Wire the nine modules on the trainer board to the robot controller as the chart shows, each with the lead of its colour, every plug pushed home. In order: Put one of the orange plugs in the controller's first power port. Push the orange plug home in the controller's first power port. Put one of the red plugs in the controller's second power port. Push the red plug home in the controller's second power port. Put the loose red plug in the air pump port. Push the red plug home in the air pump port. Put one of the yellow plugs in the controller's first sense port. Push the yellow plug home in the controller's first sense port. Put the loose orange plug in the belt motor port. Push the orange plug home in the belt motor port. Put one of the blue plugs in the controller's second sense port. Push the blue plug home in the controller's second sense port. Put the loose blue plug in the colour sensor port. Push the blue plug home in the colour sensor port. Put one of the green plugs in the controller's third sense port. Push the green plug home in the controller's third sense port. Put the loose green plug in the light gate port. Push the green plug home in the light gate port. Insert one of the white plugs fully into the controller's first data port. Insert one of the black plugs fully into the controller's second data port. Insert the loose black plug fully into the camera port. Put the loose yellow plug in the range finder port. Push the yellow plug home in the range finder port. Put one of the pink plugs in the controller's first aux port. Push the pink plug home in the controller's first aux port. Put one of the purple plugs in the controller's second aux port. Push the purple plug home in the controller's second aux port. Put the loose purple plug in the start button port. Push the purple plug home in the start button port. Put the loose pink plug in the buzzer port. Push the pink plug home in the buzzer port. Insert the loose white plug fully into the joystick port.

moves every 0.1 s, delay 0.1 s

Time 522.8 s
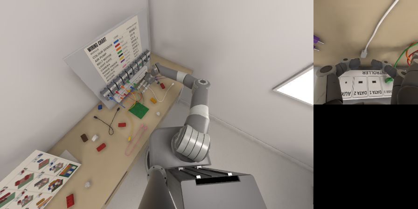C562 R471718430458589516452493412027t500474658i530625656m500524660r470624658e572638354 E496562

R508455498499493500500e508475501
R507466500499491500500r500502498
R503486501499489500500
R500505503500490500500
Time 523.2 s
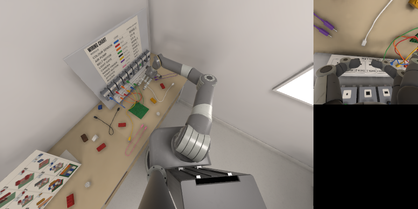C562 R474700429457590512461493408027t500474658i530625657m500524660r470623658e576628354 E496562

R497520503500492500500
R496524502500495500500
R495518502
R497511501r500503497e495509501
